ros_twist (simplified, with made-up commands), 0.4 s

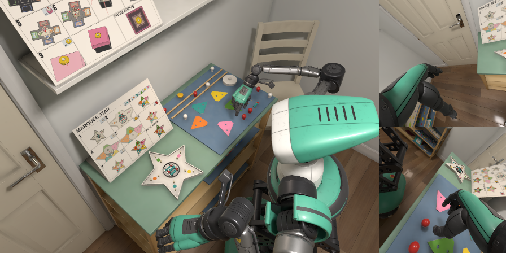R 290 -411 82, 1 1 -100, 46 89 2, 37, tips 15 11 125, 15 82 125, 6 44 74, -10 40 66, -22 39 60. L 382 371 427, 0 0 -100, -99 -16 0, 96, tips 15 12 123, 21 -106 124, 4 -106 125, -13 -107 122, -28 -104 102. Base. Camera 316 587 1158, 15 -61 -78, -97 -23 0

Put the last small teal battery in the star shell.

right_twist: {linear: {x: -0.125, y: -0.195, z: -0.004}, angular: {x: -0.02, y: 0.00, z: 0.02}}
right_gripper: {position: 0.037}
right_thumb: {thumb_x: 0.000, thumb_y: 0.000, thumb_z: 0.000}
right_index: {index_x: 0.000, index_y: 0.000, index_z: 0.000}
right_middle: {middle_x: 0.000, middle_y: 0.000, middle_z: 0.000}
right_ring: {ring_x: 0.000, ring_y: 0.000, ring_z: 0.000}
right_little: {little_x: 0.000, little_y: 0.000, little_z: 0.000}
left_twist: {linear: {x: 0.000, y: 0.000, z: 0.000}, angular: {x: 0.00, y: 0.00, z: 0.00}}
left_gripper: {position: 0.096}
left_thumb: {thumb_x: 0.000, thumb_y: 0.000, thumb_z: 0.000}
left_index: {index_x: 0.000, index_y: 0.000, index_z: 0.000}
left_middle: {middle_x: 0.000, middle_y: 0.000, middle_z: 0.000}
left_ring: {ring_x: 0.000, ring_y: 0.000, ring_z: 0.000}
left_little: {little_x: 0.000, little_y: 0.000, little_z: 0.000}
cmd_vel: {linear: {x: 0.000, y: 0.000}, angular: {z: 0.000}}
